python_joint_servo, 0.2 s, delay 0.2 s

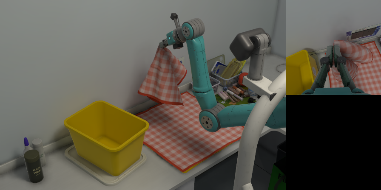R joints -18 53 113 -7 -112 15, 980 191 478, 79 13 -59, 3 -98 -17, 2. Camera -461 1032 1260, 75 -38 -53, -46 -89 -2
arm.servo_j([-0.313, 0.927, 1.966, -0.129, -1.958, 0.256])
arm.gripper.move(0.002)

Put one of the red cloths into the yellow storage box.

arm.servo_j([-0.391, 1.090, 1.855, -0.137, -1.955, 0.260])
arm.gripper.move(0.003)
